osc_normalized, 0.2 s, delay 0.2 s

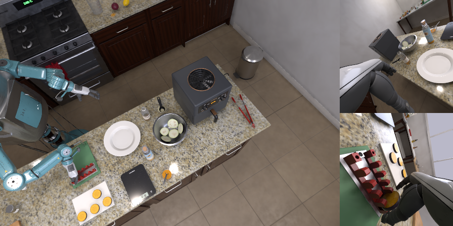R 374 -449 63, -43 -21 -88, 44 -90 0, 51, tips 15 1 125, 16 92 126, 7 43 74. L 562 -15 299, 0 0 -100, -100 0 0, 96, tips 15 12 123, 21 -106 124, 4 -106 125. Base. Camera 1086 -737 1418, -2 43 -90, 99 -12 -8

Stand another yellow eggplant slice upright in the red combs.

[0.023, -0.096, 0.079, -0.003, -0.166, -0.072, -0.07, 0.000, 0.000, 0.000, 0.000, 0.000, 0.000, 0.000, 0.000, 0.000, 0.000, 0.000, 0.000, 0.000, 0.000, 0.000, -1.00, 0.000, 0.000, 0.000, 0.000, 0.000, 0.000, 0.000, 0.000, 0.000, 0.000, 0.000, 0.000]
